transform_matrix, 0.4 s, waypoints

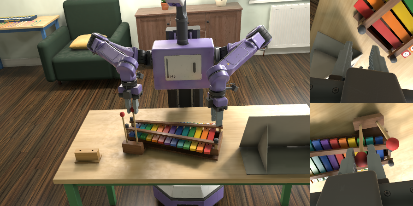R 518 -218 244, 0 -1 -100, -22 -98 0, 22. L 545 150 201, 1 0 -100, -93 -36 -1, 32. Base. Camera 1673 51 913, -87 -13 -48, -10 99 -8
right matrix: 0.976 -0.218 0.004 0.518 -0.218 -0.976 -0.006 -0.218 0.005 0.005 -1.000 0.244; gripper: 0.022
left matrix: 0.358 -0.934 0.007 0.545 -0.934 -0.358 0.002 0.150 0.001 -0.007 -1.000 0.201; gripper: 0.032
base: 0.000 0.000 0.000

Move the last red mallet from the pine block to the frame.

right matrix: 0.976 -0.218 0.005 0.520 -0.218 -0.976 -0.005 -0.219 0.006 0.004 -1.000 0.211; gripper: 0.017
left matrix: 0.358 -0.934 0.007 0.545 -0.934 -0.358 0.002 0.150 0.000 -0.007 -1.000 0.201
